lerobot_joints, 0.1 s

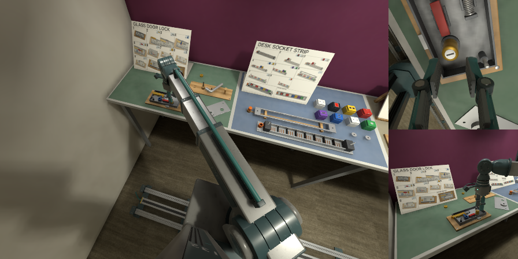R joints -43 92 133 133 0 -91 -32, 581 496 952, 0 0 -100, 97 -25 0, 32. Torso joints 669. Camera 19 190 1642, 48 14 -86, 29 -96 0
{"j1.pos": -43.1, "j2.pos": 91.6, "j3.pos": 133.0, "j4.pos": 133.0, "j5.pos": -0.1, "j6.pos": -91.4, "j7.pos": -32.2, "grip.pos": 33, "t1.pos": 668.8}

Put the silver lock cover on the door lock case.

{"j1.pos": -39.7, "j2.pos": 92.6, "j3.pos": 114.5, "j4.pos": 114.5, "j5.pos": -0.1, "j6.pos": -92.4, "j7.pos": -32.6, "grip.pos": 33, "t1.pos": 668.7}
